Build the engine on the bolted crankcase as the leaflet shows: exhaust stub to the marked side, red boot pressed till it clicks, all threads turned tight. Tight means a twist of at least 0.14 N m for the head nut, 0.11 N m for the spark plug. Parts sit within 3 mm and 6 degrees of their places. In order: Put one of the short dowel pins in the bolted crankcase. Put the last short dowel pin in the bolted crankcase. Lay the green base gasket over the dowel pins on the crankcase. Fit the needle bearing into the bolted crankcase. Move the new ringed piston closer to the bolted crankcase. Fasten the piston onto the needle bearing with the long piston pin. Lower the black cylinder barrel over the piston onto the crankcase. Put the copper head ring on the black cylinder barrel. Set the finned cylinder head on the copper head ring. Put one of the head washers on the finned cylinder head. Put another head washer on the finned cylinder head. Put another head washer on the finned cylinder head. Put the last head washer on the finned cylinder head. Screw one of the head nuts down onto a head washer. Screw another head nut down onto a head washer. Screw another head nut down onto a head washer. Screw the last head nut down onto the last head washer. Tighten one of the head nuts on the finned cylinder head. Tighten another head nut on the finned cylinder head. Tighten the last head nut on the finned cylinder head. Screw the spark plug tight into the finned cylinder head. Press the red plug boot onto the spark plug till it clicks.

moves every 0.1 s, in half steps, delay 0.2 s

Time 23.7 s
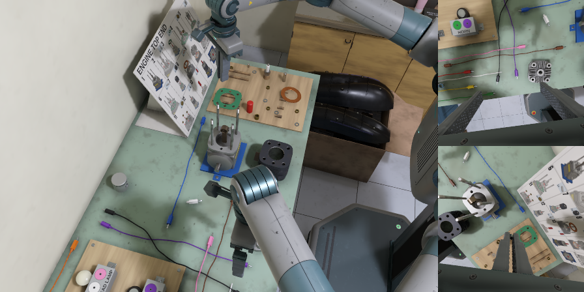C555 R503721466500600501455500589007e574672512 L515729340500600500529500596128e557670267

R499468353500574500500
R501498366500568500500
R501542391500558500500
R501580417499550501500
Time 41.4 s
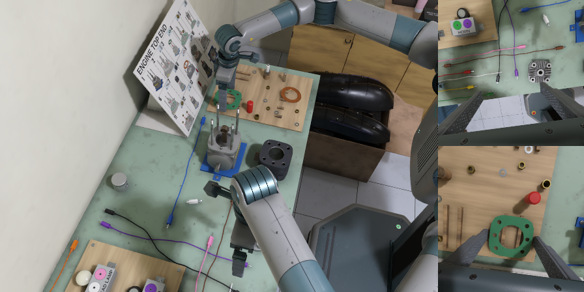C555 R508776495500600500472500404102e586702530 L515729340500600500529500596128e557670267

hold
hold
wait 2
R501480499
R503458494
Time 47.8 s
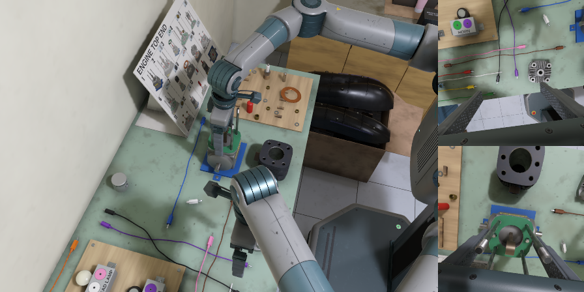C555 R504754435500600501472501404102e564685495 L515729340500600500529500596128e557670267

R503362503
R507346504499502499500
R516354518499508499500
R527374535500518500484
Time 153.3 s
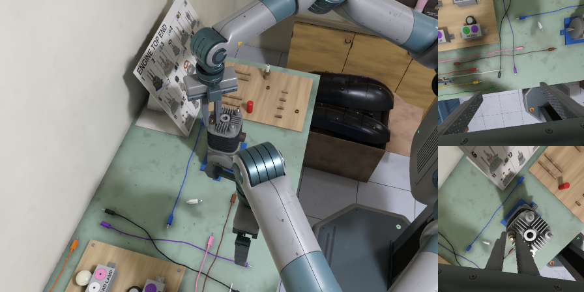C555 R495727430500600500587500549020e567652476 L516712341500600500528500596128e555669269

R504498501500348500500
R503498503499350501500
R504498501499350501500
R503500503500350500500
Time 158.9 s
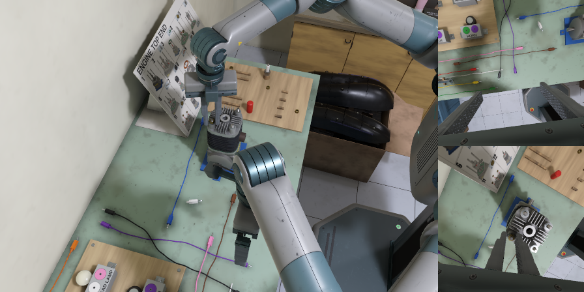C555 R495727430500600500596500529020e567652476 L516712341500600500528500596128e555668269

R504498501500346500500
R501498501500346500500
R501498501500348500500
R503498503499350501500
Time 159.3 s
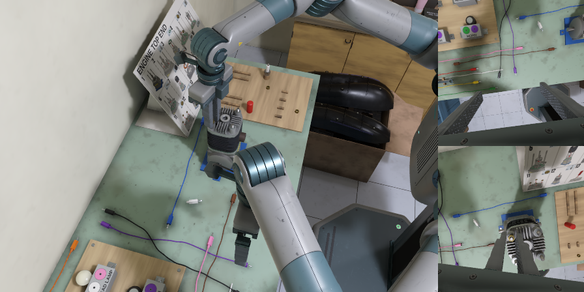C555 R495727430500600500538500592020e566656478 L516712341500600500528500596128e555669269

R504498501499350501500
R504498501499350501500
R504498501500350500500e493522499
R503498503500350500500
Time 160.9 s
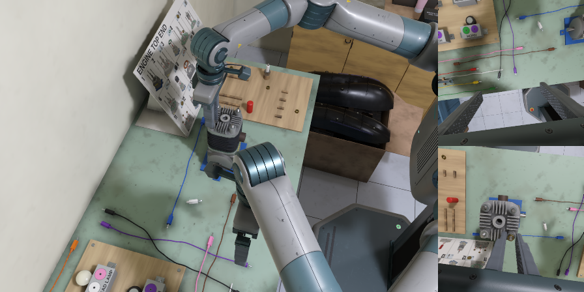C555 R495727430500600500480500402020e563667481 L516712341500600500528500596128e555669269

R503498500499552501500e500492494
R503498500500594500500
R503498500500624500500e504480490
R503498500500642500500
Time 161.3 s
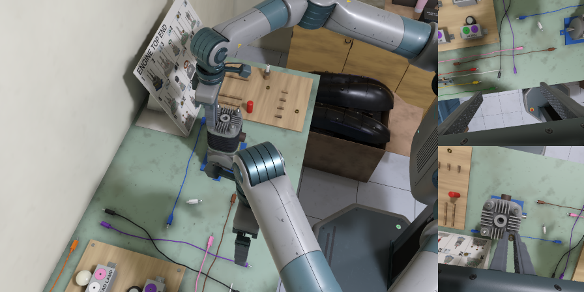C555 R495727430500600500463500407012e563666481 L516712341500600500528500596128e555668269

R503498500500648500500
R503498500500650500500
R503498500500650500500
R503498500500650500500
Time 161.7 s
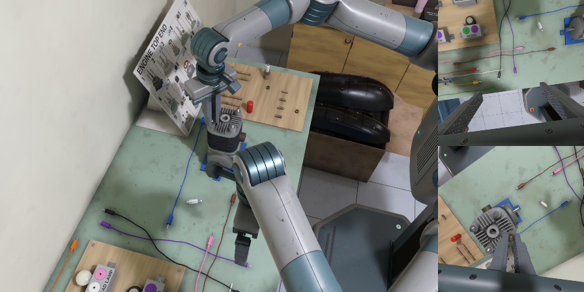C555 R495727430500600500411500454012e564664481 L516712341500600500528500596128e555669269

R503498500501650501500
R501498499500650503500e503482489
R501498499500650503500
R501498499500650503500
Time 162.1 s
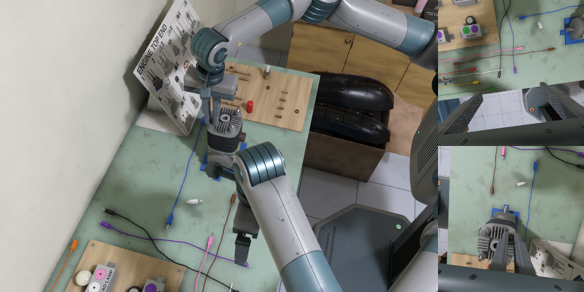C555 R495727430501600500412500547012e564660480 L516712341500600500528500596128e555669269

R501498499499650501500
R501498499500650500500e506478483
R500498500499650501500
R500498500501650501500
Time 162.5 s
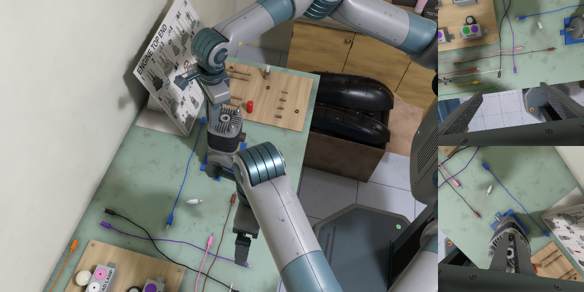C555 R495727430500600500478500597012e565657479 L516712341500600500528500596128e555669269

R500498500501652501500
R500498500501656501500
R500498500500658500500
R501498501500658500500
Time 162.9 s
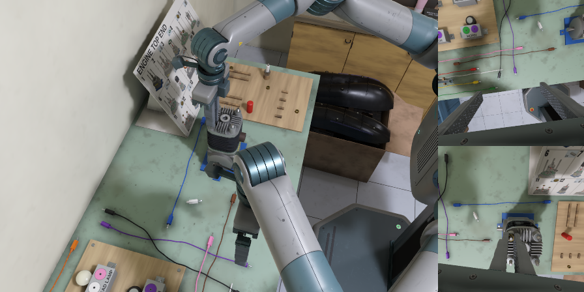C555 R495727430500600500560500580012e567652476 L516712341500600500528500596128e555669269

R501498501501658501500e507476473
R501498501501658501500
R501498501501658501500
R501498501500630500500
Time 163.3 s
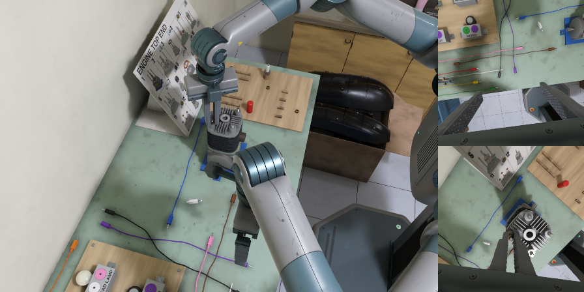C555 R495727430500600500600500503012e568648473 L516712341500600500528500596128e555669269

R501498501500582500500
R501498501500538500500
hold
hold
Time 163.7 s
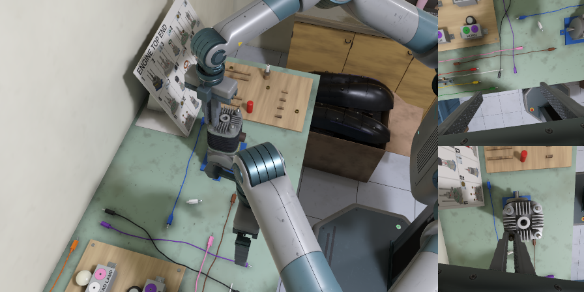C555 R495727430500600500586500448012e569645470 L516712341500600500528500596128e555669269

hold
R501498501499500501510
R501498501499500501508
R504494501
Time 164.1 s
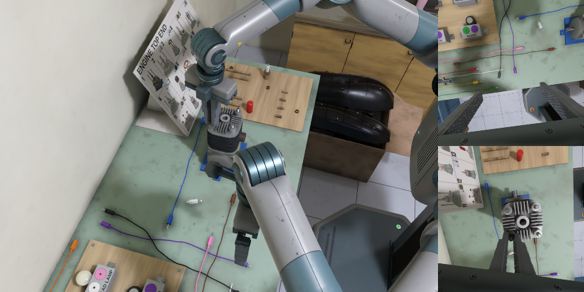C555 R495727430500600500585500447022e569645470 L516712341500600500528500596128e555669269

R506480503
R507466507501496501500
R519456524501488501500
R531454548500474500500
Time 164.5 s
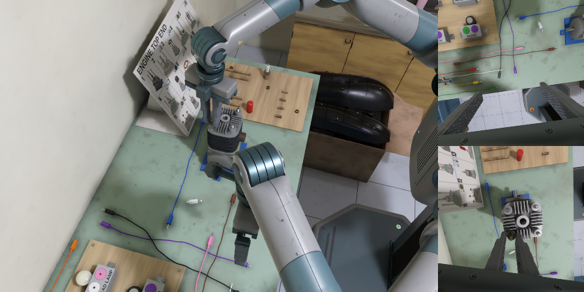C555 R495725430500600500585500447020e570644471 L516712341500600500528500596128e555669269

R551464576500450500500
R561478597500426500500e540474602
R566496601500410500500
R561508594501402499500
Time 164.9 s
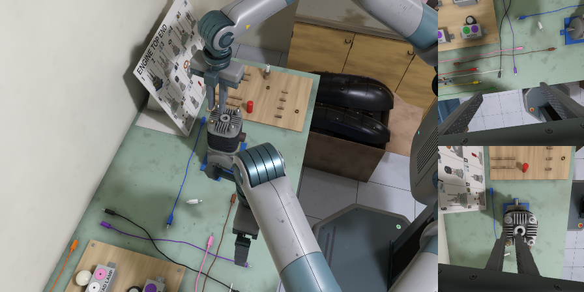C555 R501719440499600500595501468020e575638482 L516712341500600500528500596128e555669269

R557518587501400499500
R556524583501400499500
R554530582499400499500
R554534582499400499504
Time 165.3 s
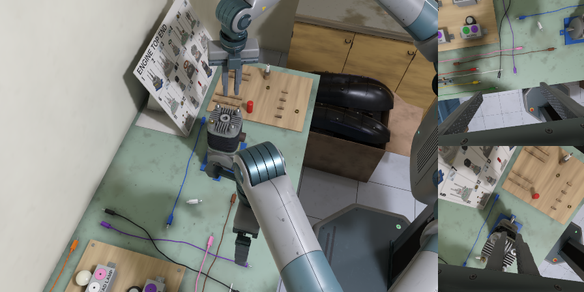C555 R510721455499600500597500524020e582639500 L516712341500600500528500596128e555669269

R554538582499400499500
R553542580500400500500
R551546576500398500500e536544578
R550550575500398500500
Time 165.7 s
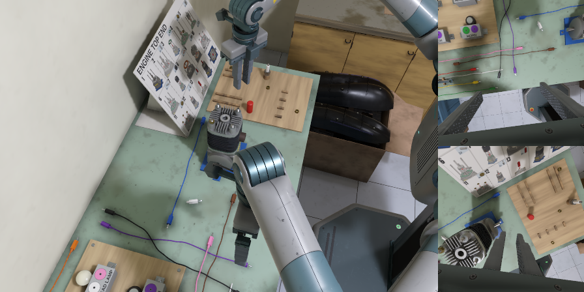C555 R519727468500600500569500573024e589645516 L516712341500600500528500596128e555669269

R548552573500400500500
R548554573500400500500
R547558572500400500500
R546560570500400500500e537554559
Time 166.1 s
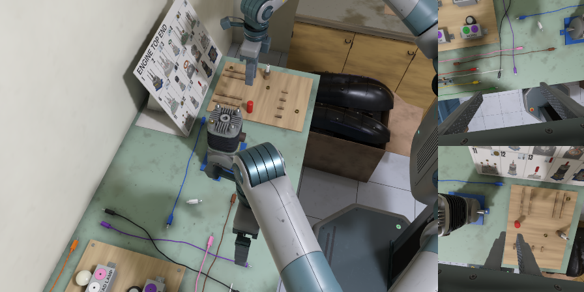C555 R527736480500600500518501598024e596653529 L516712341500600500528500596128e555669269

R544564569500400500500
R544564566501400501500
R541568563501400501500
R541570561500398500500
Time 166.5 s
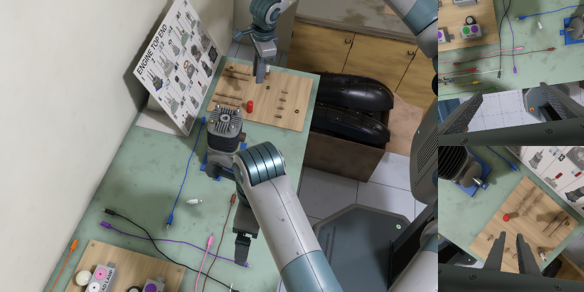C555 R534747492500600500461500592024e603662539 L516712341500600500528500596128e555669269

R540576562500400500500e537552539
R541582563500402500500
R540588562500410500500
R537588554500424500500
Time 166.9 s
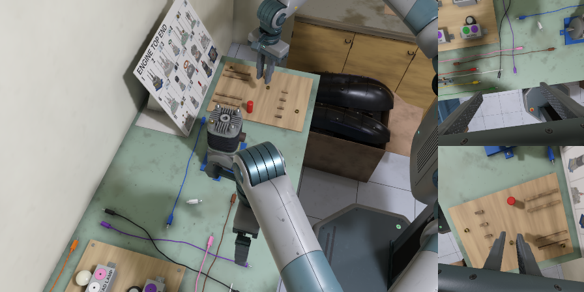C555 R540759502500600500418500557024e610671547 L516712341500600500528500596128e555669269

R528576539500450500500
R519556524
R509532511501490501500
hold
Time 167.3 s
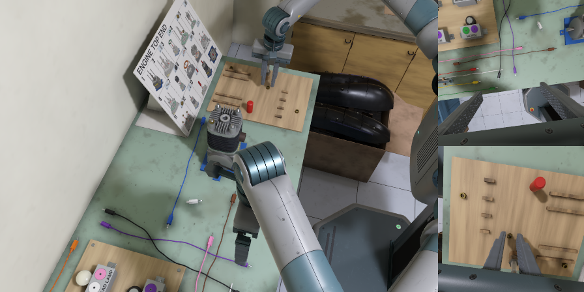C555 R545772510500600499403500525024e615679551 L516712341500600500528500596128e555669269

hold
hold
hold
R503508500500500500495
R503516500500498500500
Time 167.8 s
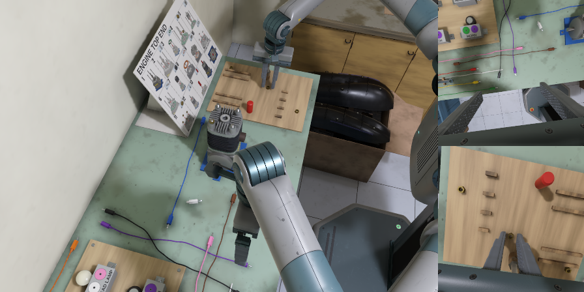C555 R545774510500600500403500524024e615680552 L516712341500600500528500596128e555669269

R503518500
R503512500500498500500
hold
hold
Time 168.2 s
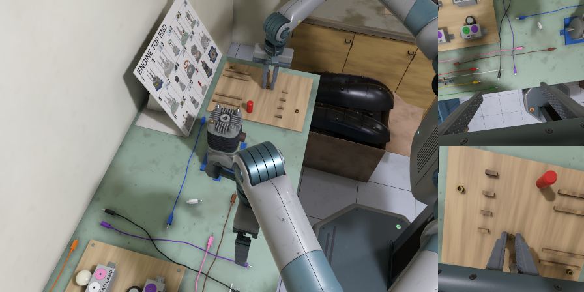C555 R545777510500600500403500523019e615681552 L516712341500600500528500596128e555669269

hold
R501498501500500500481
hold
hold
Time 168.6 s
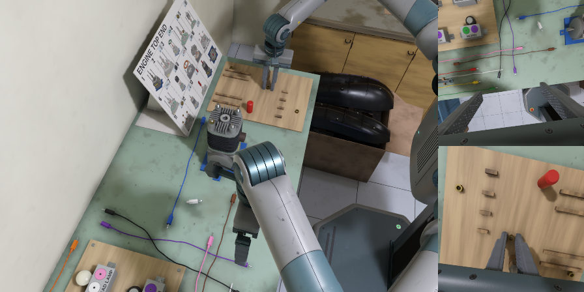C555 R545777510500600500403500523014e615681552 L516712341500600500528500596128e555669269

hold
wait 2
R501478496
R499456490500496500500
R489426472500476500500e486460486
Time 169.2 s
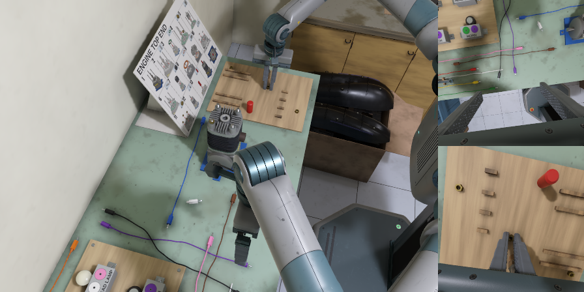C555 R545777510500600500403500523012e615681552 L516712341500600500528500596128e555669269

R479408451500450500500
R471400432500424500500
R469402424500410500500
R468410421501402499500
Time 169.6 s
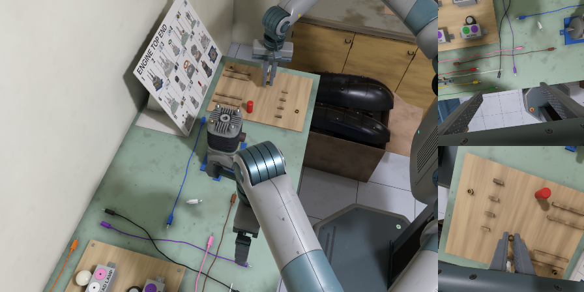C555 R542763504500600500400500501012e612674549 L516712341500600500528500596128e555669269

R466414421500398500500e445460454
R466418418500398500500
R464420414500396500500
R463424413500398500500
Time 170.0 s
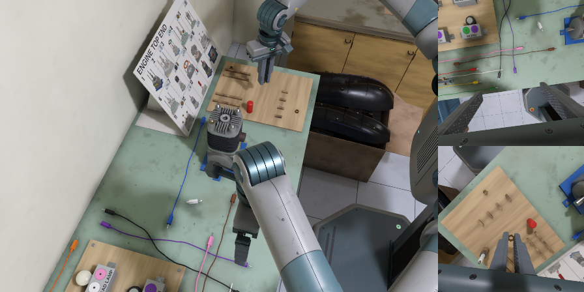C555 R536749491500600500415500447012e603667542 L516712341500600500528500596128e555669269

R461426411500396500500
R460432410500398500500e439476434
R461434408500396500500e437478430
R460438407500398500500e439480425
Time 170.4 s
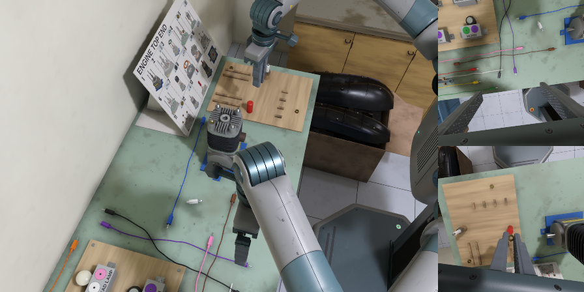C555 R530737476500600500459500409012e594663532 L516712341500600500528500596128e555669269

R460440404500396500500e437486421
R457446401499398501500e436492417
R457450398499400501500e437494413
R456460397499410501500e439496408
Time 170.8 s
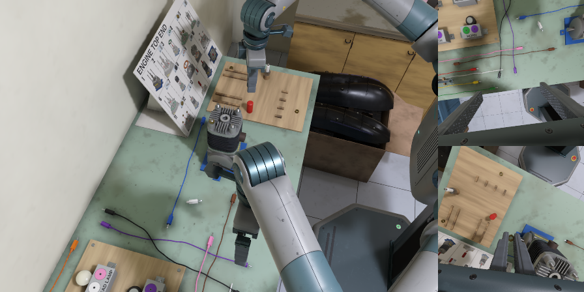C555 R522727460500600500517500401012e584660520 L516712341500600500528500596128e555669269

R460470401500424500500
R467486420500450500500
R479498445
R489504472
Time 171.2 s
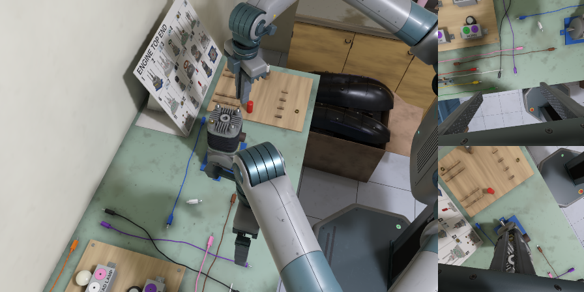C555 R515722444501600500559500419012e574659505 L516712341500600500528500596128e555668269

hold
R501500499499500501500
hold
hold
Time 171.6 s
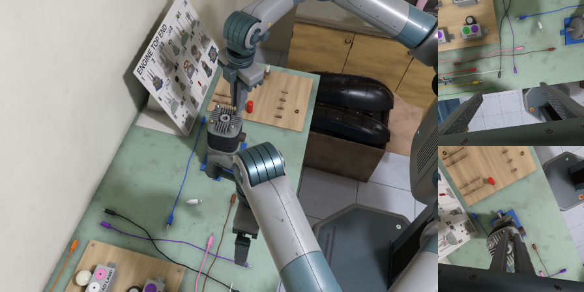C555 R513723440501600500562500421012e572660502 L516712341500600500528500596128e555668269

R504502501
R504504501
R503508503
R503510503
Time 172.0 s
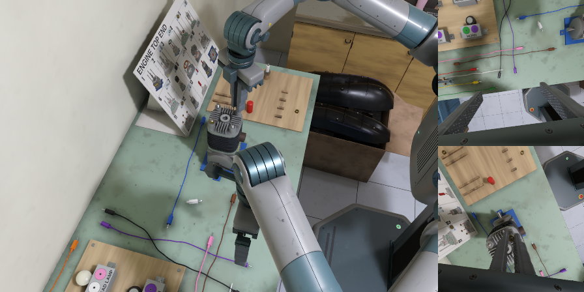C555 R514723440500600500562500421012e572660502 L516712341500600500528500596128e555668269

R503514503
R504514501
R504510501500502500500
R503504500500512500500
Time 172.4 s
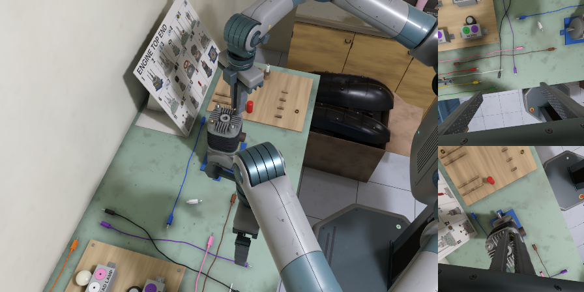C555 R514725440500600500562500421012e572661502 L516712341500600500528500596128e555668269

R503500500500552500500
R503500500500598500500e504482493
R503500500500632500500
R503500500500646500500
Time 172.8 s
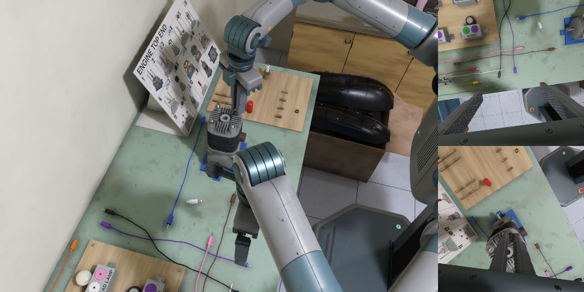C555 R514726440500600500542500409012e572660502 L516712341500600500528500596128e555668269

R503500500500650500500
R503500500500650500500e506472489
R503500500500650500500
R503500500500650500500
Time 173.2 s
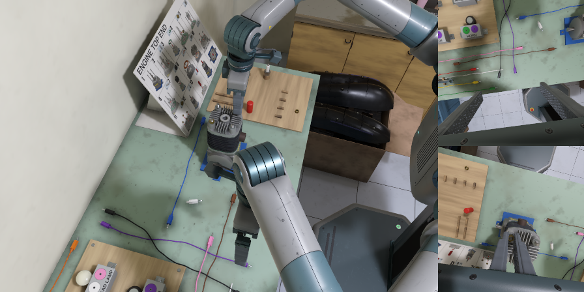C555 R514726440500600500460500408012e574656501 L516712341500600500528500596128e555669269

R503500500500652500500e507466482
R503500500500654500500
R503500500500656500500
R503500500500656500500
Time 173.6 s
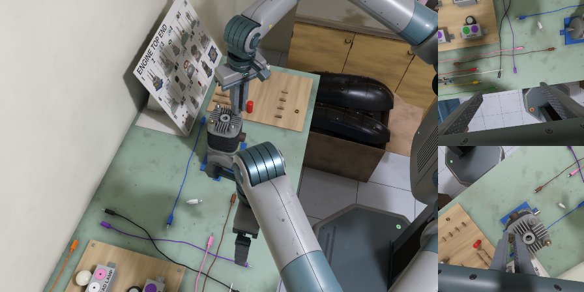C555 R514726440500600500404500471012e575649499 L516712341500600500528500596128e555669269

R503500500500656500500e508462472
R503500500500658500500
R503500500500658500500
R503500500500658500500e508458463
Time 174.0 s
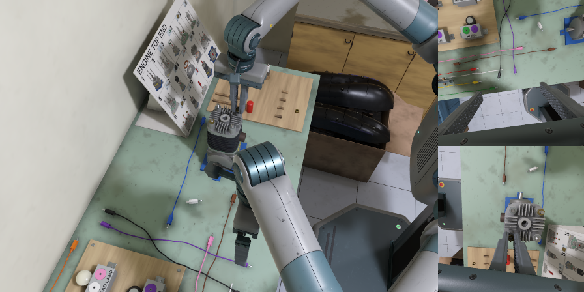C555 R514726440500600500417500556012e577643495 L516712341500600500528500596128e555669269

R503500500500658500500
R503500500500658500500
R503500500500658500500
R503500500500656500500e511460446
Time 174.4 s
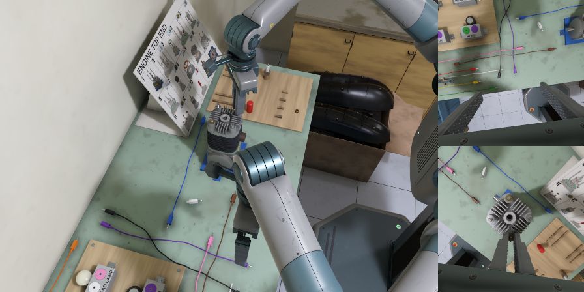C555 R514726440500600500493500600012e580635490 L516712341500600500528500596128e555668269

R503498500500656500500
R503498500500656500500
R503498500500658500500
R503498500500658500500
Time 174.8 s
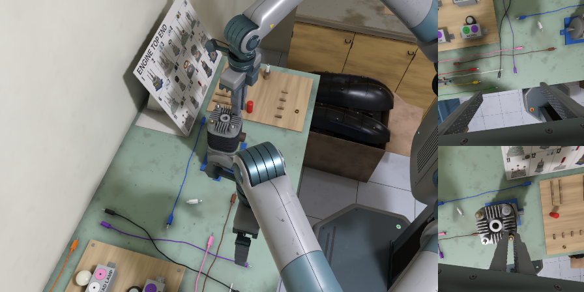C555 R514726440500600500573500568012e583628481 L516712341500600500528500596128e555669269

R503498500500656500500e510468425
R503498500500652500500e508476432
R503498500500622500500e503488452
R503498500500574500500
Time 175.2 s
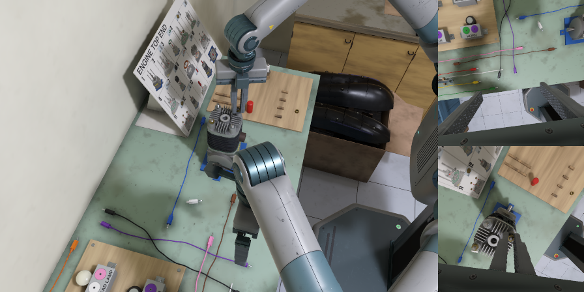C555 R514726440500600500599500486012e585621471 L516712341500600500528500596128e555669269

R503498500500532500500
hold
hold
hold
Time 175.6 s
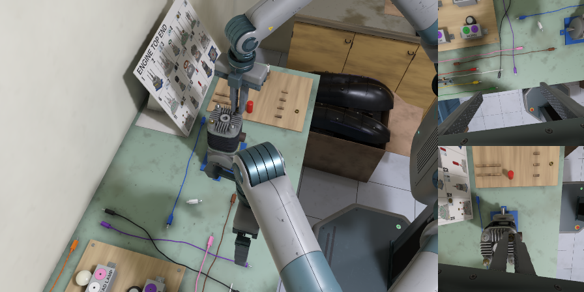C555 R514726440500600500589500455012e586620468 L516712341500600500528500596128e555669269

R503498500500466500510e483526545
R504500499500430500508e472552591
R503498500499390499500e461584625
R500498506500366500500
R499496507500352500500
